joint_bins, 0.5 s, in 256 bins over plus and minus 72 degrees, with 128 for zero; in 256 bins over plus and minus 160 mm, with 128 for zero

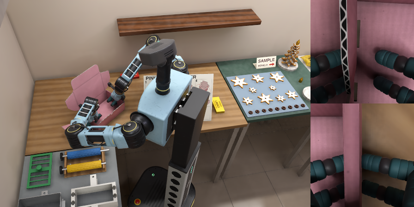R joints 92 42 -125 113 -127 60 8, 465 -174 13, 35 -6 -94, -18 -98 0, 3, tips 19 -15 107, 19 5 106, -19 4 106, -19 -15 106. L joints 74 23 -100 88 -116 67 -26, 500 48 1, 21 -3 -98, -15 -99 0, 27, tips 19 21 108, 19 -23 109, -19 -21 108, -19 22 108. Torso joints 752. Base. Camera -310 832 1351, 29 -61 -73, -89 -46 3

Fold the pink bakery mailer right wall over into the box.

128 128 128 128 128 128 128 0 128 129 127 128 128 128 128 128 128 128 128 128 129 130 128 130 129 129 127 74 128 128 128 128 128 128 128 127 129 128 128 128 128 128 128 128
